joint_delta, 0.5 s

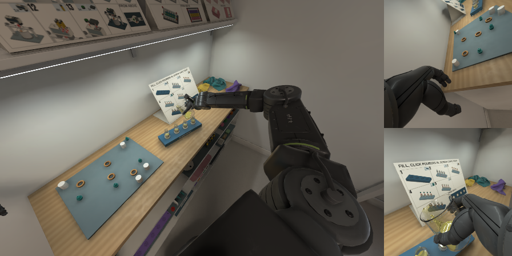R joints 92 62 -111 85 46 -32 113, 659 -376 1035, 44 42 -79, 70 -71 1, 62, tips 13 4 104, 18 78 105, 4 79 105, -10 79 102, -23 75 92. L joints 42 54 -29 60 88 -68 -54, 572 448 962, 0 0 -100, -77 64 0, 50, tips 13 -8 105, 20 -71 105, 5 -71 105, -8 -34 56, -18 -33 50. Torso joints 809. Base. Head -35 44. Camera 122 -47 1483, 59 -42 -69, -57 -82 0

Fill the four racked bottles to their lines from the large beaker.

R269488740539125569886485t501541490i499478499m500485498r500494500l500499500 L500500500500500500500501t500500500i500500500m500500500l500500499 B500500500 E500500
